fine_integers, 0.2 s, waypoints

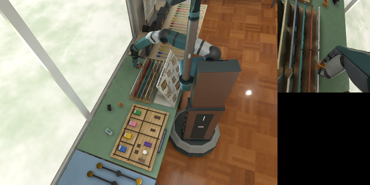R 325 545 901, 34 -47 -81, -41 70 -58, 9, tips 16 30 124, 15 63 125, 7 45 63. Base. Camera -867 316 2203, 56 14 -82, 7 -99 -12
32486,54528,90120,-7571,27064,-8452,914,1556,2975,12395,1528,6271,12484,679,4507,6313,0,0,0

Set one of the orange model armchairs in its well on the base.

31308,54241,90018,-9012,26504,-8780,0,1689,4574,11896,1784,4632,11915,678,4510,6306,5,0,4
